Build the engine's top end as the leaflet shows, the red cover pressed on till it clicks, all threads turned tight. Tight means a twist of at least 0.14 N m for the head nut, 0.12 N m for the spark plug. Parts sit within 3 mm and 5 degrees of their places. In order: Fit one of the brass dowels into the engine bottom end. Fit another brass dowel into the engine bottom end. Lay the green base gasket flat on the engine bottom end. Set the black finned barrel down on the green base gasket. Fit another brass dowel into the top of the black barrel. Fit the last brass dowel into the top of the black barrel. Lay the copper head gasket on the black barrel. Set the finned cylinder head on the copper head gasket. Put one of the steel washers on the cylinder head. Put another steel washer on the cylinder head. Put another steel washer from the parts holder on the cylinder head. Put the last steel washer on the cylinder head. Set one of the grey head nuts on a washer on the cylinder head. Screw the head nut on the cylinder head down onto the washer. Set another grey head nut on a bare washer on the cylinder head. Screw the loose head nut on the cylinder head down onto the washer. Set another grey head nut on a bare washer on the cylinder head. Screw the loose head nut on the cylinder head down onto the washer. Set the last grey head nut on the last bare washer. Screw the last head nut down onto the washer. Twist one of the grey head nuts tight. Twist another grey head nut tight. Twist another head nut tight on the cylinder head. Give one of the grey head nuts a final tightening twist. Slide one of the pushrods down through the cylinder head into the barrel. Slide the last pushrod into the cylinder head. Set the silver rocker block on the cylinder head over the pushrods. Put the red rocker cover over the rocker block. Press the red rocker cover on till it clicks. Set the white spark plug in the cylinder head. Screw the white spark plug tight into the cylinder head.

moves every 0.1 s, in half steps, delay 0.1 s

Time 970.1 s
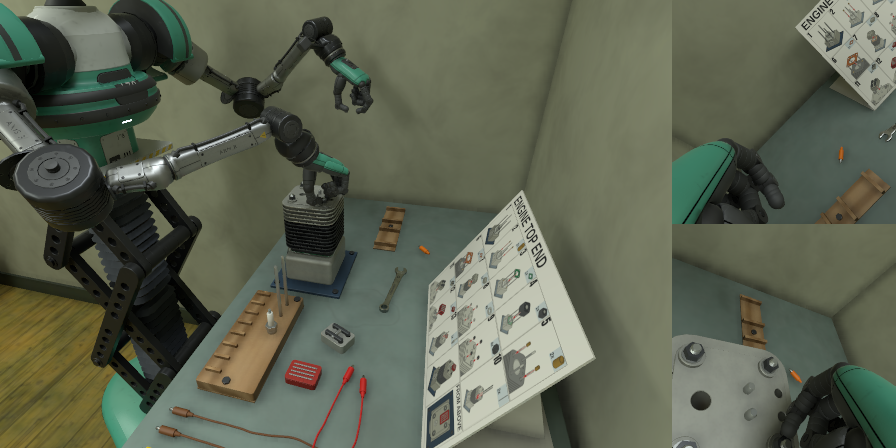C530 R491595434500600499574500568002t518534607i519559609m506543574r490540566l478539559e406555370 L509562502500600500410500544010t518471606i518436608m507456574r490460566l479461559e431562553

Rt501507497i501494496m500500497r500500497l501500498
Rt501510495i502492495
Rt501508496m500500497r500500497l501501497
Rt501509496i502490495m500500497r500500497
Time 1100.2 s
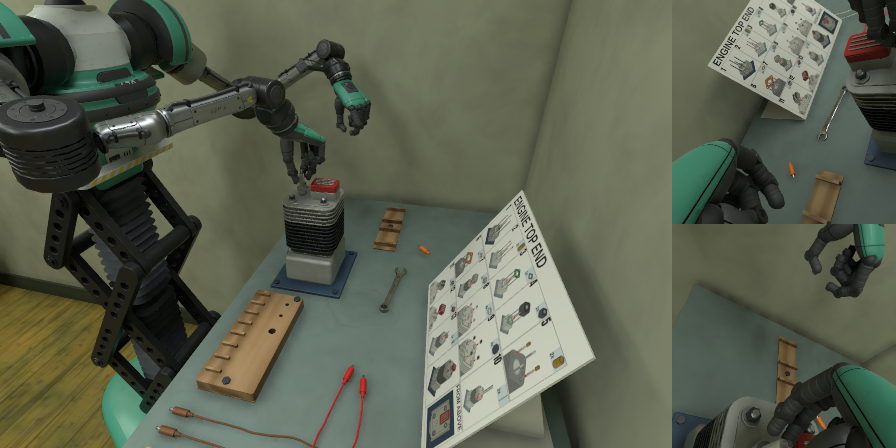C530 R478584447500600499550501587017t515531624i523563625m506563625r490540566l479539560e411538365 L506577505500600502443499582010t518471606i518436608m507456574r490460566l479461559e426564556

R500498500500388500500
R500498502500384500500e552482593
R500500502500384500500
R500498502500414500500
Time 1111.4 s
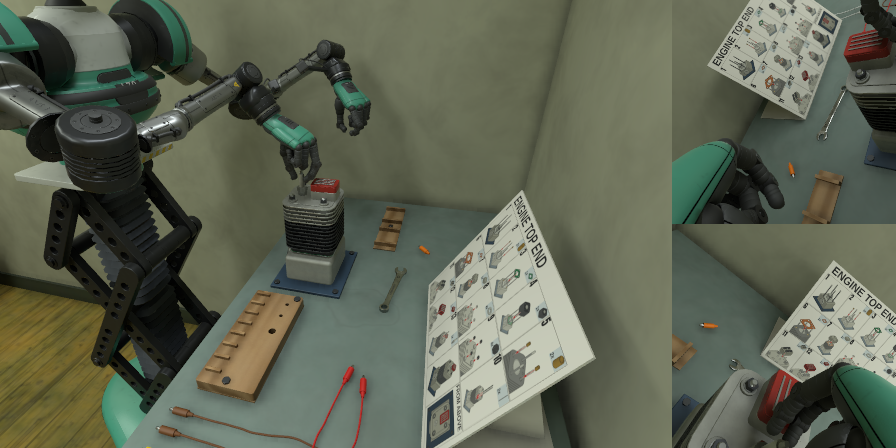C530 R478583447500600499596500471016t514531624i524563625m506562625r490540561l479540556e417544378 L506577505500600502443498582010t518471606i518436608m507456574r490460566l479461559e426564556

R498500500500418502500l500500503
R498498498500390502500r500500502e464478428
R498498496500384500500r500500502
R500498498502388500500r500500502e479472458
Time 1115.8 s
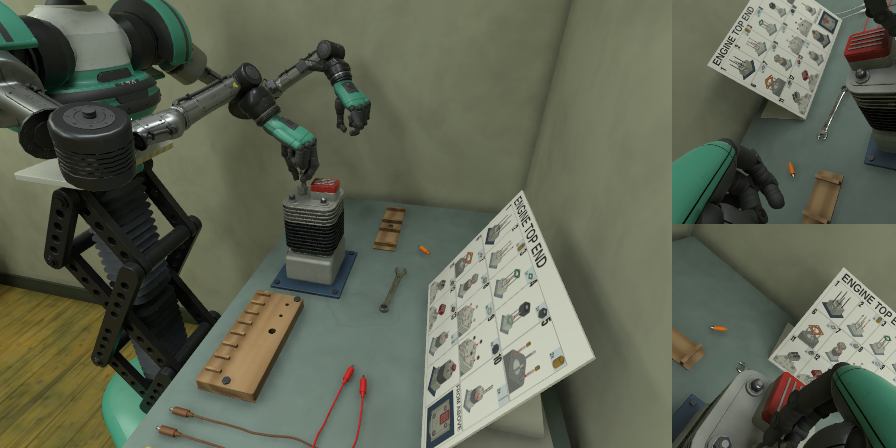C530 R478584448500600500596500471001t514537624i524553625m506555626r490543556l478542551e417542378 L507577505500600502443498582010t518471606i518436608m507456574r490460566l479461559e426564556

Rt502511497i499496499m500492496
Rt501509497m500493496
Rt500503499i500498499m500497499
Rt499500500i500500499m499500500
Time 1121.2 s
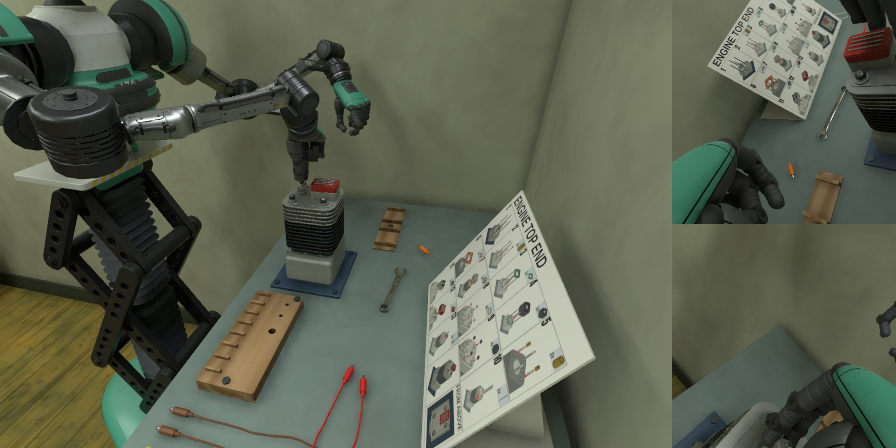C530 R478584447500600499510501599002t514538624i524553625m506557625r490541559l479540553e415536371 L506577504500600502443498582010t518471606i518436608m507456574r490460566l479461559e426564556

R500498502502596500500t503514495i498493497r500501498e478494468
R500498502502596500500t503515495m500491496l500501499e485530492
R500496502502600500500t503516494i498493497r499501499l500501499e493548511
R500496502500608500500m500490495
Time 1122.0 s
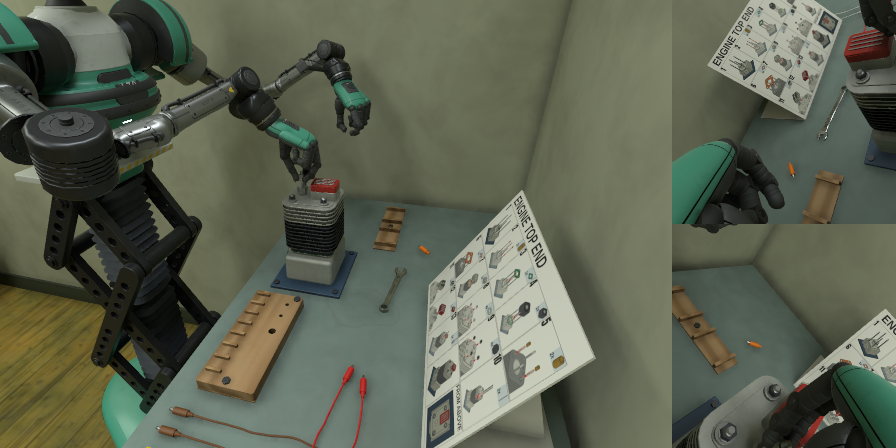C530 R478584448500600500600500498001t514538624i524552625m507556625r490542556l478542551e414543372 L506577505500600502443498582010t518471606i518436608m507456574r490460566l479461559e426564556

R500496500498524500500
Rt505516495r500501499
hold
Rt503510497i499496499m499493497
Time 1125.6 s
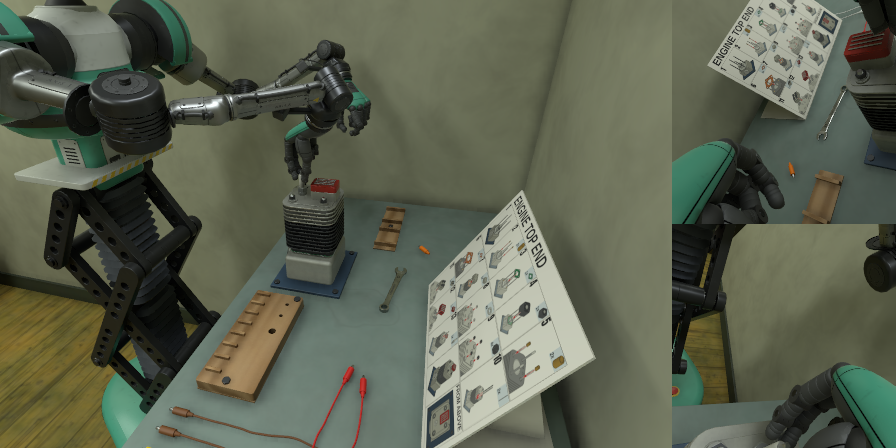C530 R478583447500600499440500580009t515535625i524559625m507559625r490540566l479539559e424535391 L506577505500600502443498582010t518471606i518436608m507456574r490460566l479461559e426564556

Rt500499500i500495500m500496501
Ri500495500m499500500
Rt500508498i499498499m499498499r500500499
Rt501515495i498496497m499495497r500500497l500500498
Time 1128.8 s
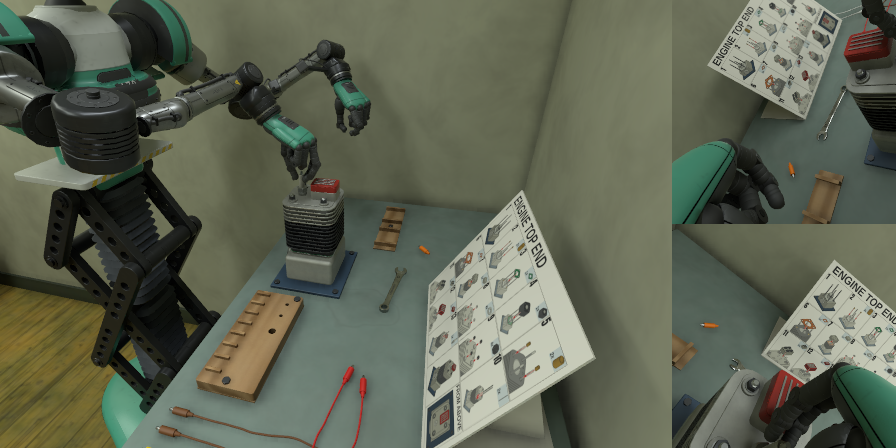C530 R478583448500600499596500471011t514533624i524558625m507561625r490543556l478542551e419537377 L506577505500600502443498582010t518471606i518436608m507456574r490460566l479461559e426564556

Rr500498504l501498506
R500500500500498500500r500499506l501499503
R500500500500462500500r500499505
R500500500500418500500l500500502e471486441
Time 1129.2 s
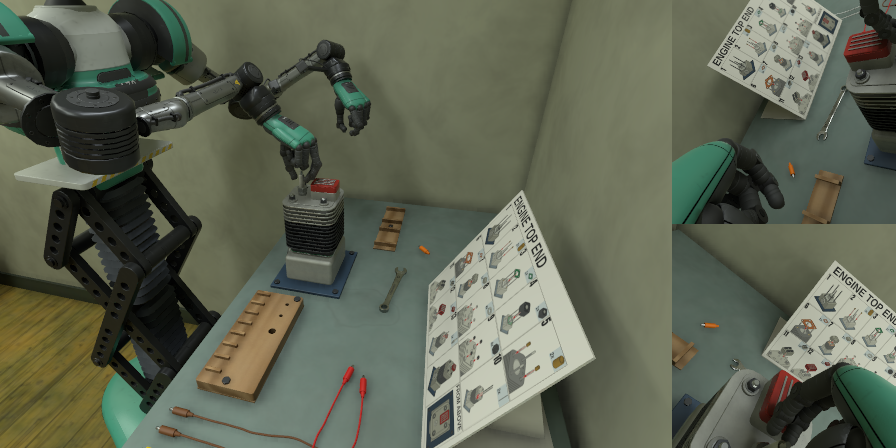C530 R478584448500600499596500474017t514531624i524563625m507563625r490541562l478540556e419537377 L506577505500600502443498582010t518471606i518436608m507456574r490460566l479461559e426564556

R498498496500392500500
R498498496500388500500r500500501
R500498498502392500500r500500501e478474460
R502498500502400500500l501500501
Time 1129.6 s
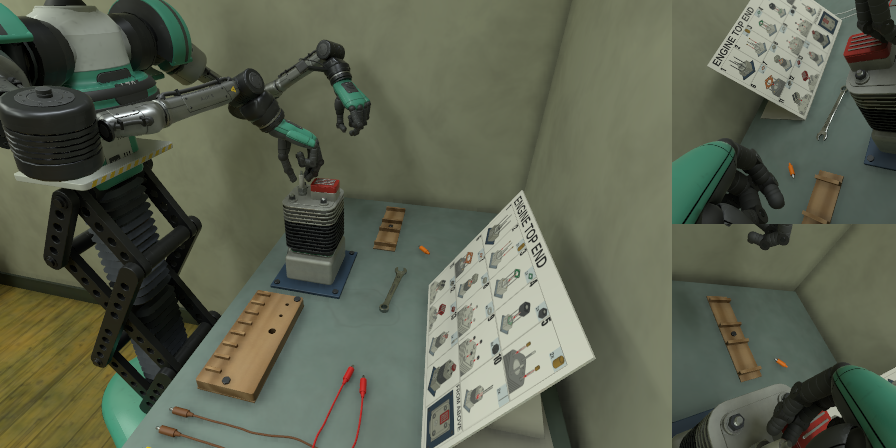C530 R478584447499600498589501546017t514531624i524563625m507563625r490540565l478540558e412534366 L506577504500600502443498582010t518471606i518436608m507456574r490460566l479461559e426564556

R502498500502406500500
R502498500502406500500
R502498500502406500500l500499501
R502498500500400500500
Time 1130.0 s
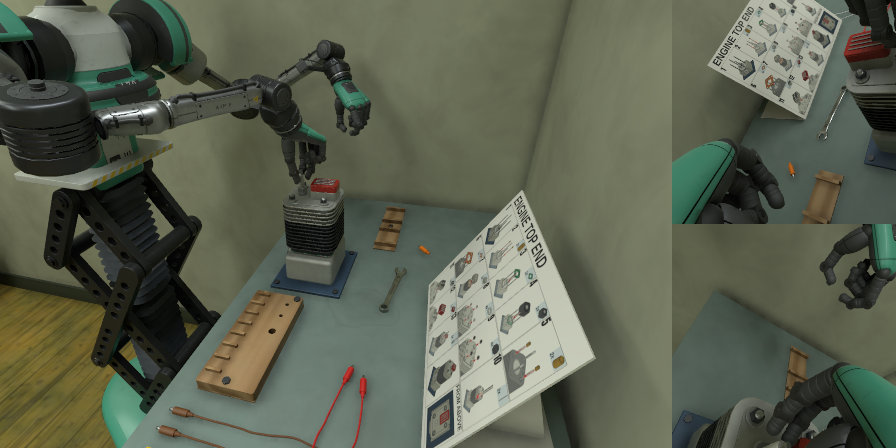C530 R478584447500600499540501592017t514531624i524563625m507563625r490540566l479540559e412532365 L506577505500600502443499582010t518471606i518436608m507456574r490460566l479461559e426564556

R500500500500390500500
R500500502500384502500e549492595
R500500502500384502500
R500498502500416500500
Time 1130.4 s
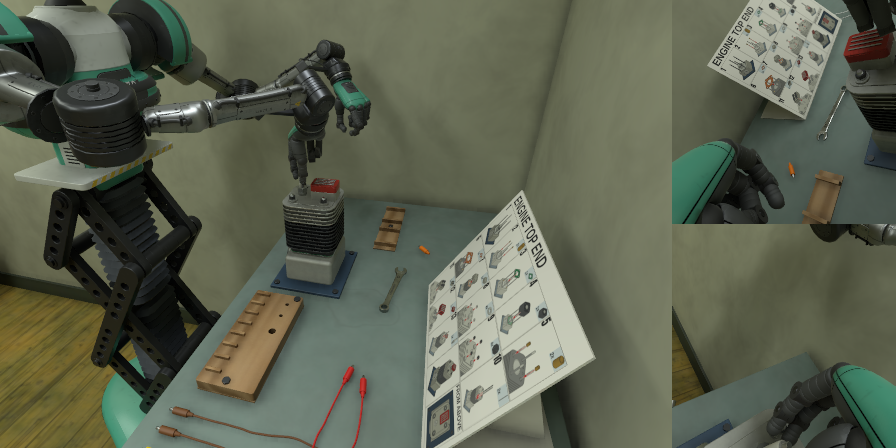C530 R478584447500600500464500593017t514531624i524563625m507563625r490540566l478539560e420535379 L506577505500600502443498582010t518471606i518436608m507456574r490460566l479461559e426564556

R498498502500462500500
hold
hold
R500500496
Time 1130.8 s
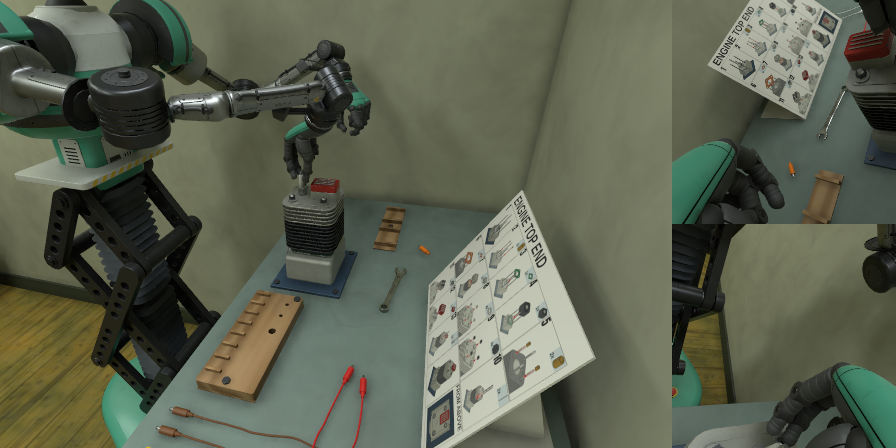C530 R478583448499600500440500580017t514531624i524563625m507563625r490540566l478539560e425533391 L506577505500600502443499582010t518471606i518436608m507456574r490460566l479461559e426564556

hold
hold
R500500500
R500500498
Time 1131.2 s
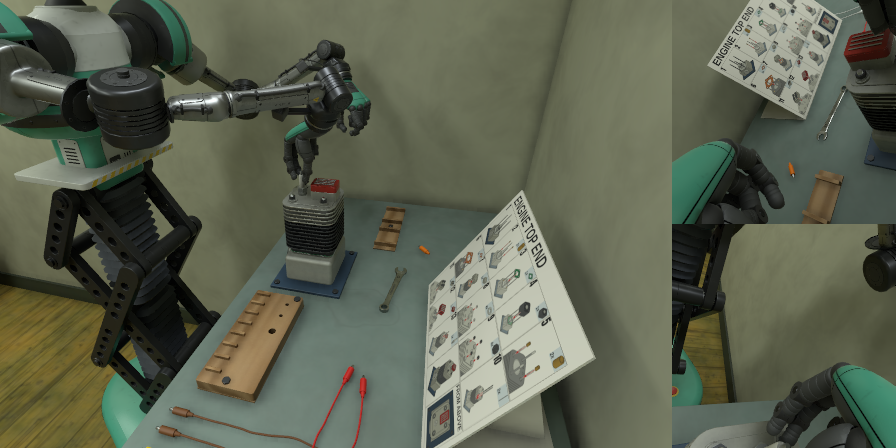C530 R478583448500600500440500580017t514531624i524563625m507563625r490540566l478539560e425533390 L506577505500600502443498582010t518471606i518436608m507456574r490460566l479461559e426564556

hold
hold
hold
Rt501503500i500497500m500496500
Rt501504500i500495500m500495500
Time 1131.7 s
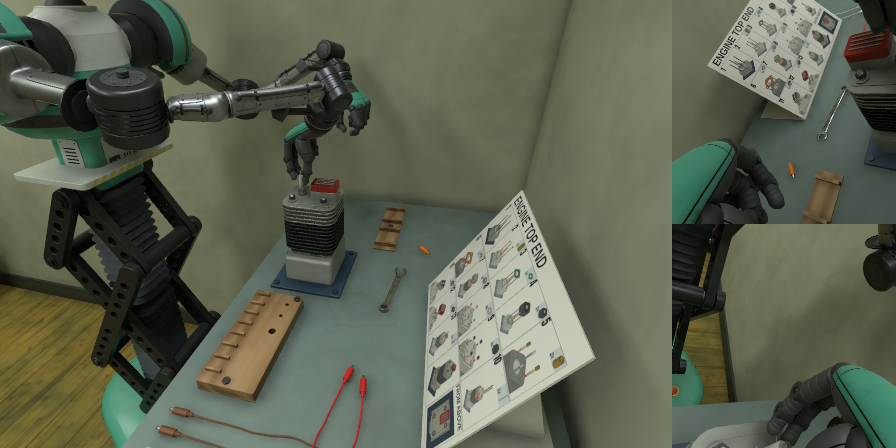C530 R478583447500600500440500580017t514531624i524563625m507563625r490540566l478539560e425533390 L506577505500600502443498582010t518471606i518436608m507456574r490460566l479461559e426564556

Rm500495500
Rt500504500i500495500m500495500
Ri500495500m500495500
Rt500501500i500495500m500499500
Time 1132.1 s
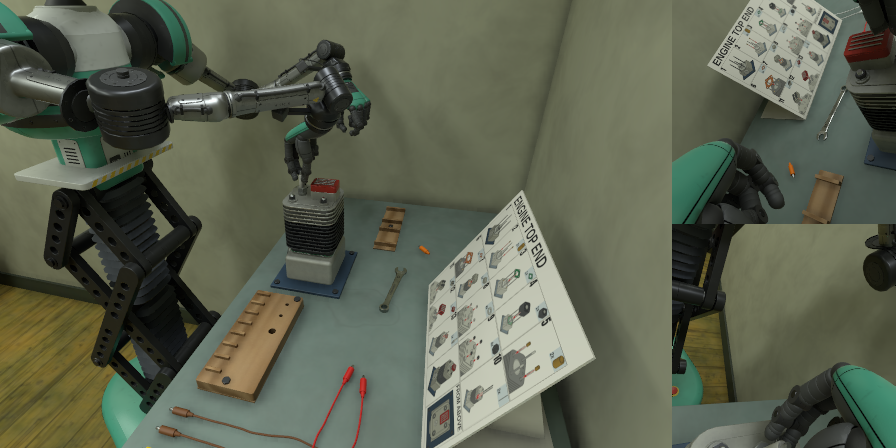C530 R478583447500600500440500580008t515535624i524558625m507558625r490540566l478539560e425533390 L506577505500600502443498582010t518471606i518436608m507456574r490460566l479461559e426564556

Rt500499500i499495500m500500499
Rt500505499i499498499m499496498
Rt501511497i499497498m499493497r500500497l501500498
Rt501513496i499496498m499492497
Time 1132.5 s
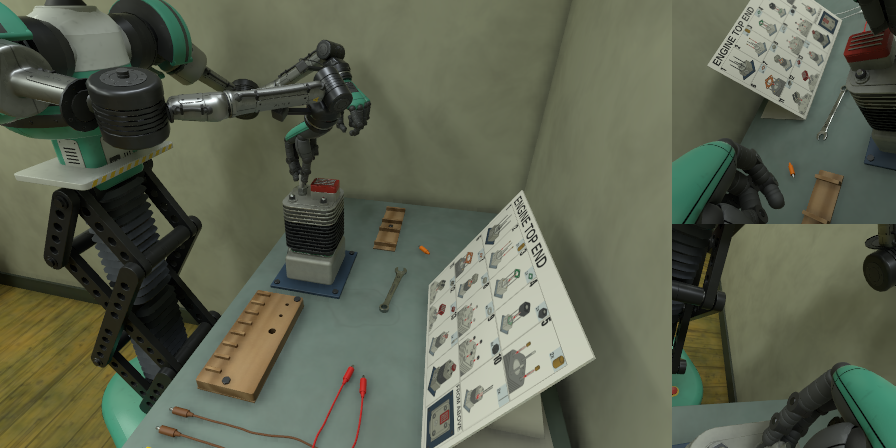C530 R478583447500600500440500580005t515535624i524553626m507557625r490540566l478539560e425533390 L506577505500600502443499582010t518471606i518436608m507456574r490460566l479461559e426564556

R500500500500512500500i499496498r500500497l501501497e496496484
R500500500500554500500i499495498r500500497l501500497
R500498500500594498500r500500497l501500497
R498498498500614498500r500500497l500500498e450502391
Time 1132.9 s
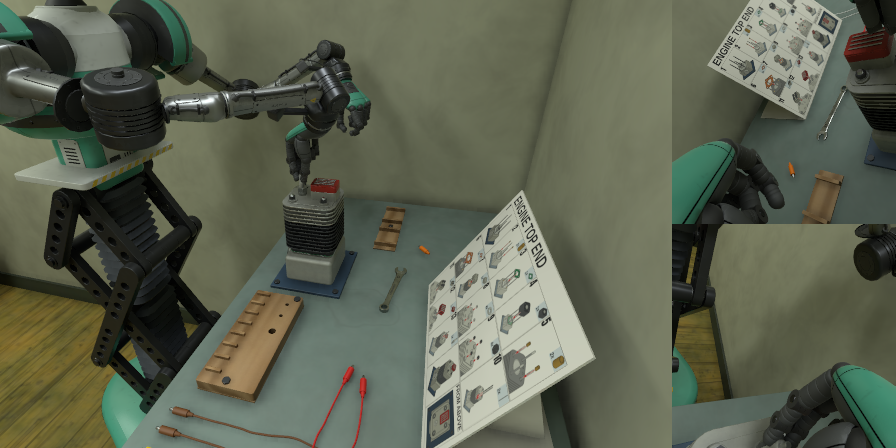C530 R478584447500600499453501589002t515537624i524553625m506555625r490540563l479540557e423533385 L507577505500600502443499582010t518471606i518436608m507456574r490460566l479461559e426564556

R498498498502614500500r500500497l500500498
R500498500502604500500t501511496i498495498m500493497l500500498
R500498502502594500500t502513496i498494498m500491497r500501497l500501498
R498498500502590500500t502515495i498493498m500491496l500501498e481484470
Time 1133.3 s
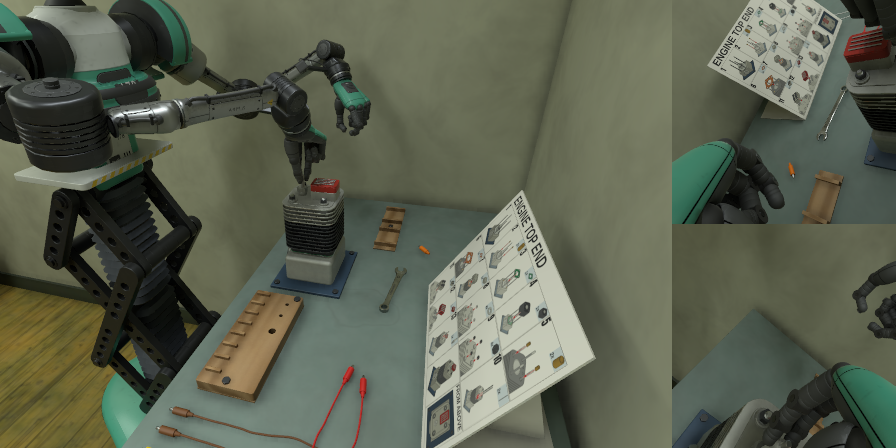C530 R478584447500600499530501595002t515538624i524553625m506556625r490540559l479539554e414532367 L506577505500600502443499582010t518471606i518436608m507456574r490460566l479461559e426564556

R498498500502592500500e484520486
R500498502500596500500i498492497m500490495r500501499l500501499e493552507
R500498502500606500500l500501499
R500498502500614500500
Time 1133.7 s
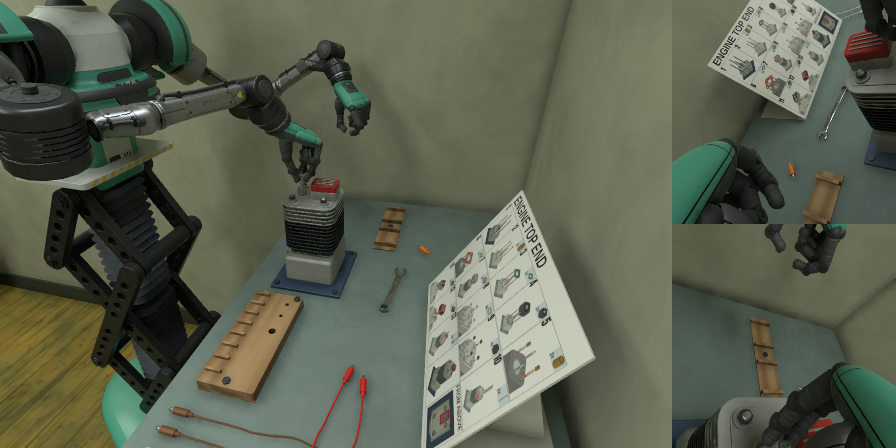C530 R478584447500600499582501557001t515538624i524553625m506556626r490541557l478541552e411535364 L506577505500600502443498582010t518471606i518436608m507456574r490460566l479461559e426564556

R500498502500618500500i497493497r500501499
R500498502500608500500
R500498500500568500500
hold
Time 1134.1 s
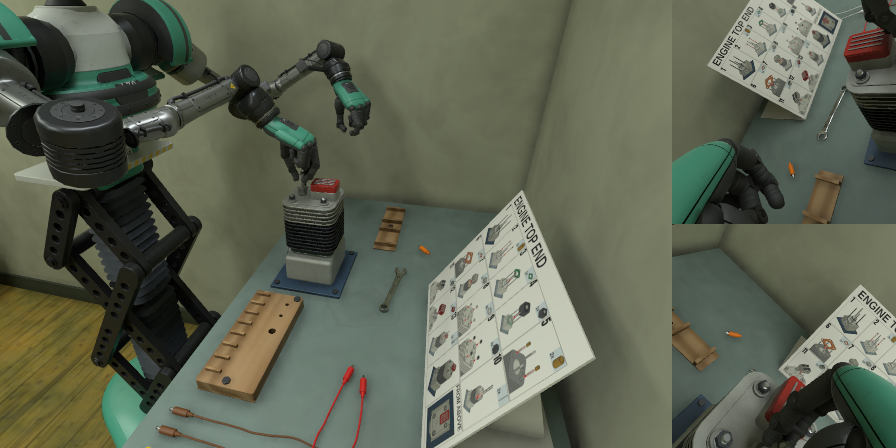C530 R478584448500600500598500482002t514537624i524552625m507556626r490542556l478541551e416540375 L506577505500600502443498582010t518471606i518436608m507456574r490460566l479461559e426564556

Rt505516494i498494497m498489495r499501500
Rt505511496i499497498m498491496
Rt504508498i499498499m499494497r500501500
R500498498t501502500i500499500m501499500r501500500
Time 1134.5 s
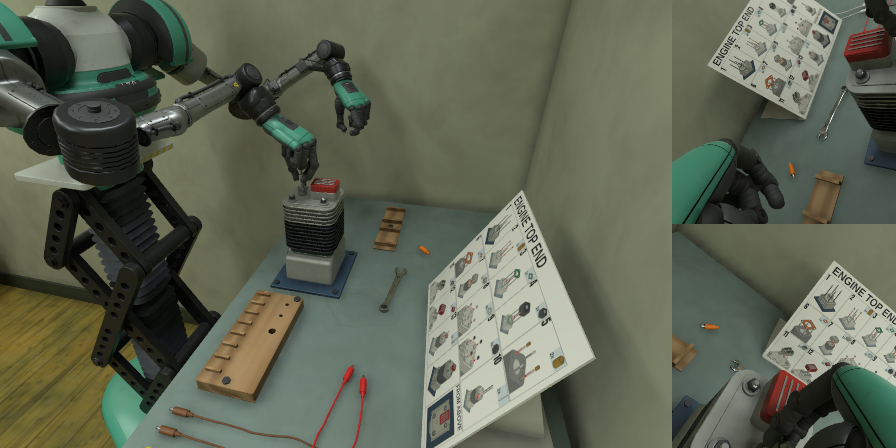C530 R478584448501600500596499471001t513537624i524552625m506556626r490543556l478541551e418541378 L506577505500600502443498582010t518471606i518436608m507456574r490460566l479461559e426564556

Rt500499500i500500501m501501500
Rt500499500i500501500m501502500r500499500
Rt500499500i500501500m501502500
Rt500498499i500502499m501503499
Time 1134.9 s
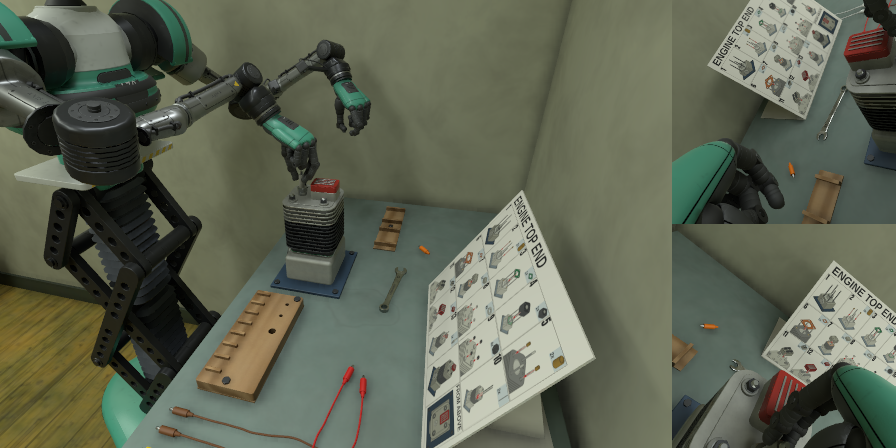C530 R478584448500600500596500471006t513535624i524554626m507558626r491542556l478541551e418541378 L506577505500600502443498582010t518471606i518436608m507456574r490460566l479461559e426564556

Rt500494499i500507499m500507499r500499502l500499501
Rt501495500i500509499m499505499r500498503l500499503
Rt502498501i499508500m499503500r500499506
Ri500503501m499500500l501499505
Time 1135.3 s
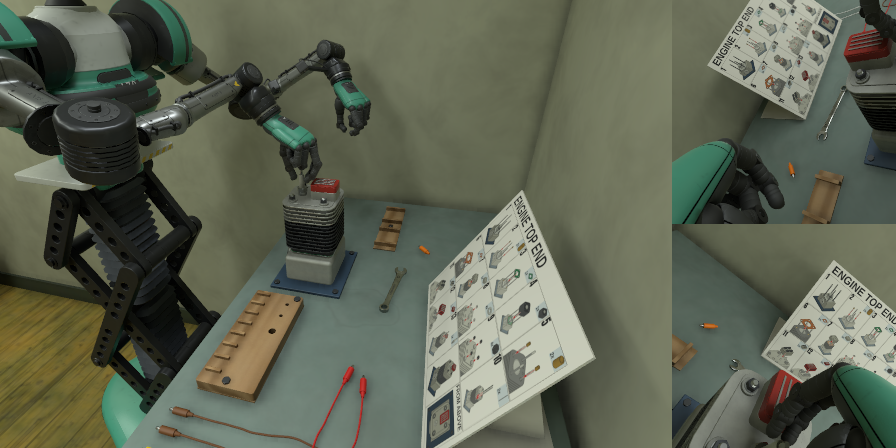C530 R478584447500600500596500471017t513530624i524562624m507564625r490540559l478540553e418541378 L506577505500600502443498582010t518471606i518436608m507456574r490460566l479461559e426564556

R500500500500490500500r500500503
R500500500500450502500m500499500r500500502l500500503e484488462
R500500500498408502500i500499500r500500502l500500502
R500498496500386500500l500500502
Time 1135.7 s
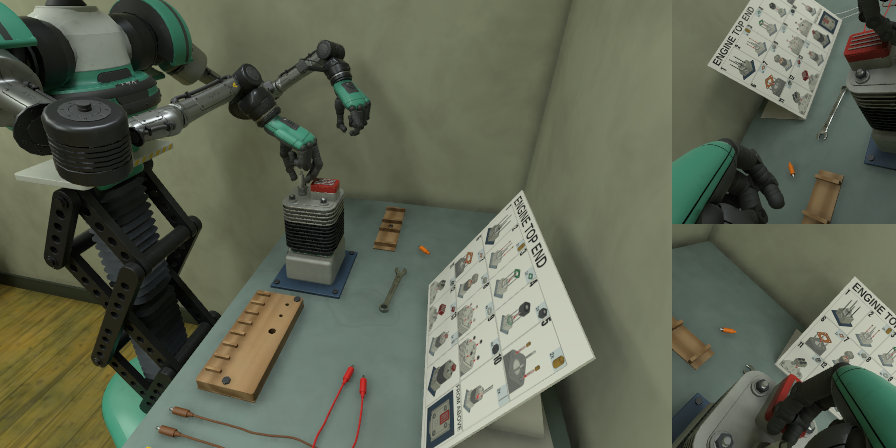C530 R478584448499600499600501493017t515531625i524563625m506563625r490540563l478540557e416540375 L506577505500600502443499582010t518471606i518436608m507456574r490460566l479461559e426564556

R498498496502384500500r500500502e468480445
R500496498502392498500r500500502e482470464
R502496500502398498500
R504498500502402500500l501499501
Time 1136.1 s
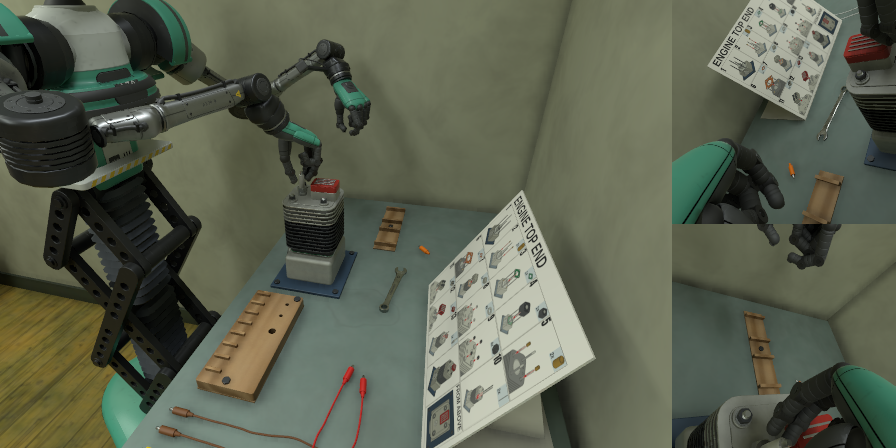C530 R478584447500600498575501567016t515531625i524563625m507563625r490540566l478540559e411535364 L506577504500600502443498582010t518471606i518436608m507456574r490460566l479461559e426564556

R504498500502402502500
R502498500502400502500
R500498500502392500500
R500500500500386500500e548494585
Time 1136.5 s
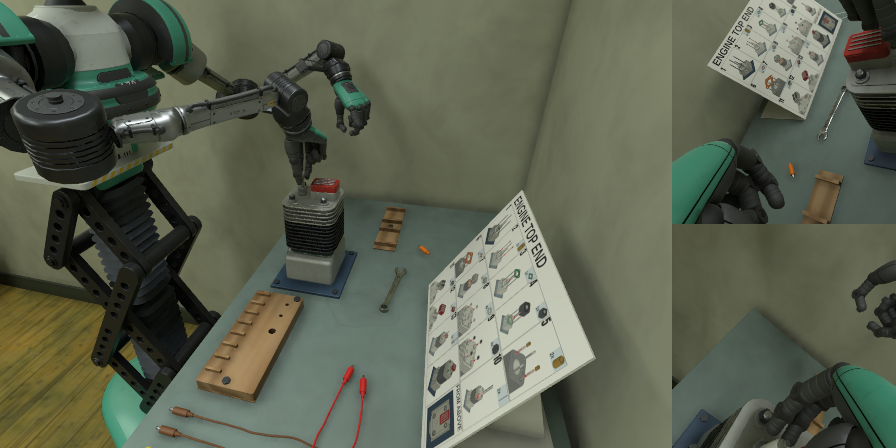C530 R478584447499600499502501600016t515531625i524563625m507563625r490540566l479539560e416537372 L506577505500600502443498582010t518471606i518436608m507456574r490460566l479461559e426564556

R500500502500384500500
R500498502500400500500e543472602
R498498502500442500500
hold
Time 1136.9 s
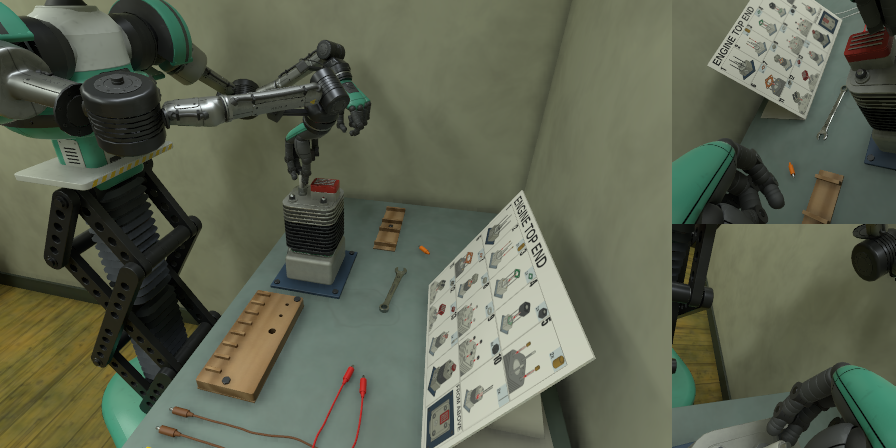C530 R478583447499600500442500582016t515531625i524563625m507563625r490540566l479539560e424534388 L507577505500600502443498582010t518471606i518436608m507456574r490460566l479461559e426564556

hold
hold
hold
Rt500503500i500498500m500498500
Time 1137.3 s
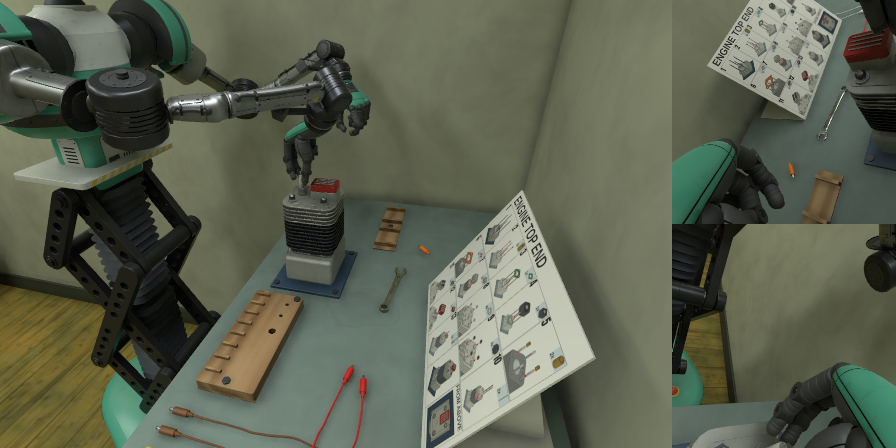C530 R478583447500600500440500580016t515531625i524563625m507563625r490540566l479539560e425533391 L506577504500600502443498582010t518471606i518436608m507456574r490460566l479461559e426564556

Rt500506500i500495500m500495500
Rt500506500m500495500
Rt500506500i500495500m500495500
Rt500501499i500495500m500494500
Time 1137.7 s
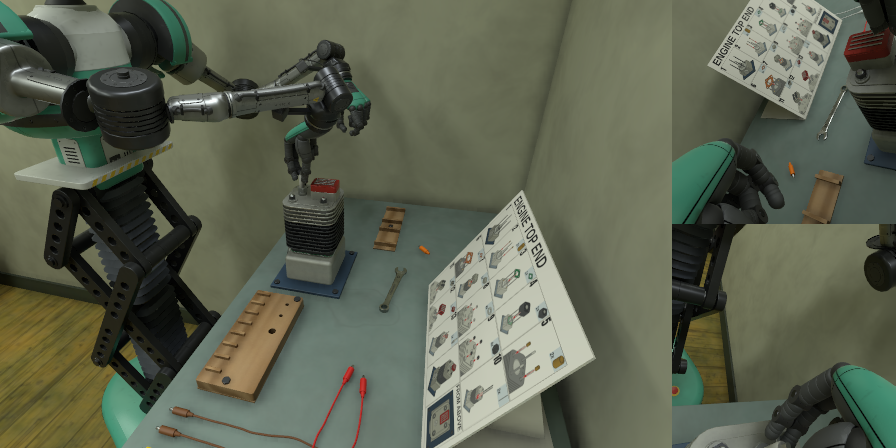C530 R478583447500600500440500580008t515535625i524558625m507558626r490540566l479539560e425533391 L506577505500600502443499582010t518471606i518436608m507456574r490460566l479461559e426564556

Ri500495500m500499500
Ri500494500
Rt501508498i499498499m499496498
Rt501514496i498497498m499493497r500500497l500500498
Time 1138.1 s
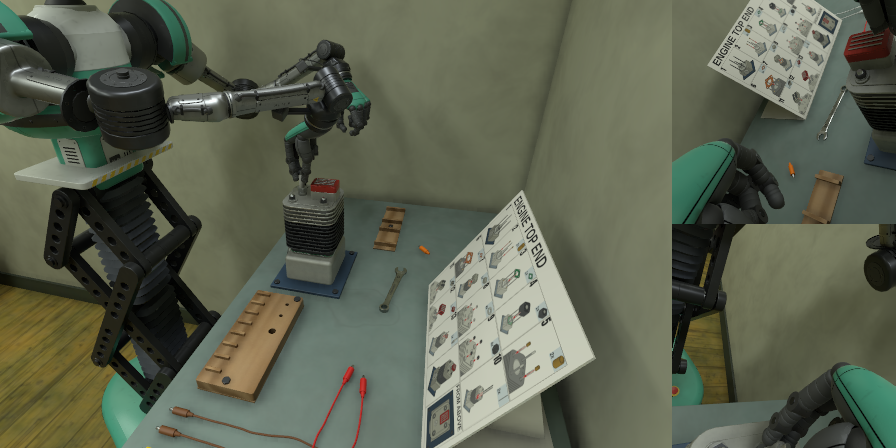C530 R478583447500600500440500580005t515535624i524553626m506557626r490540566l479539560e425533391 L506577505500600502443499582010t518471606i518436608m507456574r490460566l479461559e426564556

Rt502516496i498497498m499492497
Rt502514496i499496498m500493497l501500497
R500498502500512500500i499495498r500500497l501500497
R500498502500528500500t501512496
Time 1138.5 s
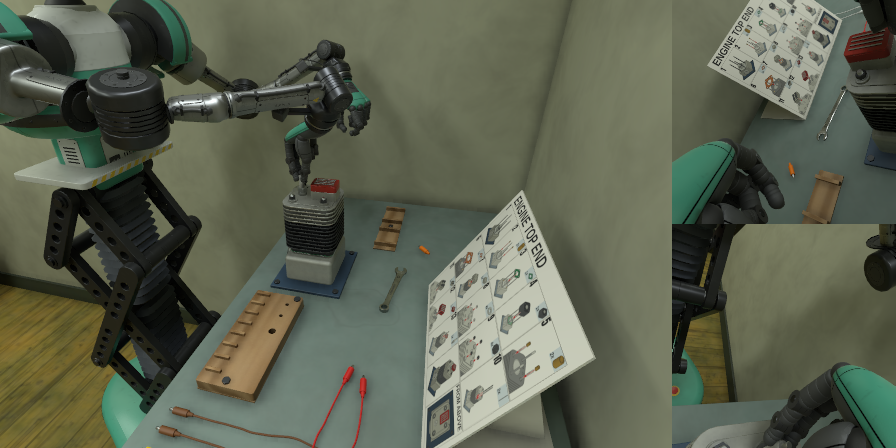C530 R478583447500600500441500580003t515537625i524554625m506556626r491540563l479539557e425533391 L506577505500600502443498582010t518471606i518436608m507456574r490460566l479461559e426564556

R498498500500536500500r500500497l500500497
R498500500500538500500
R500500500500538500500t502513496r499500497l500500498
R500498500500542500500
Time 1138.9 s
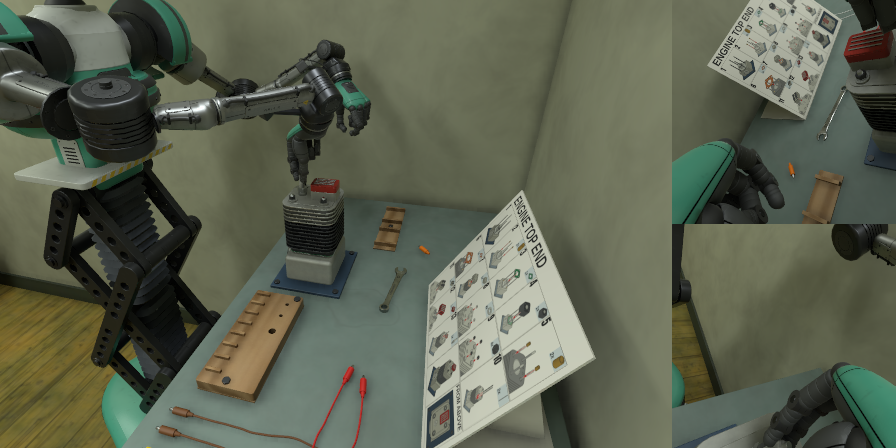C530 R478584447499600499463501593002t513537624i523553625m507557626r491540560l479539554e422535384 L506577505500600502443498582010t518471606i518436608m507456574r490460566l479461559e426564556

R500498500500564498500m499492496r500501497l500501498e473498439
R500498500500590498500
R500500500500480500500
Rt506511497i499497499m500491496r499501499l500501499
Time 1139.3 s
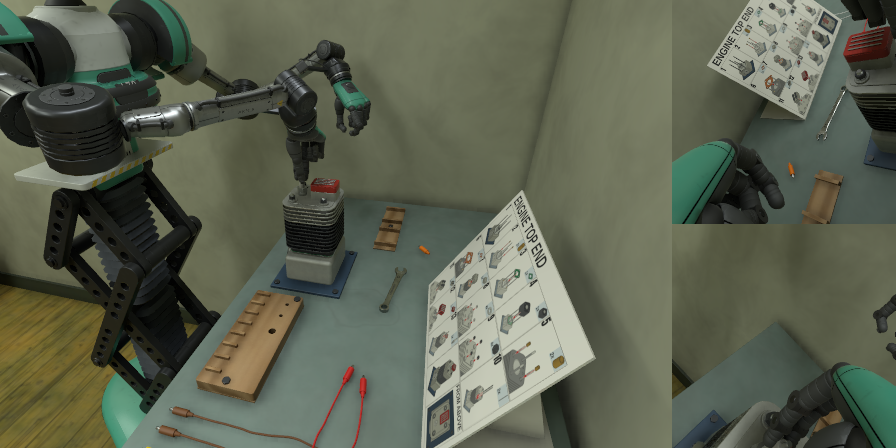C530 R478584447500600498507502600001t511539624i524553625m506558626r491541557l479540552e416535372 L506577505500600502443499582010t518471606i518436608m507456574r490460566l479461559e426564556

R502500504502456504500t505509497m500488495
hold
Rt502511496m500492496r500502499l500501500
R498500500t502512496i498495498m499491496
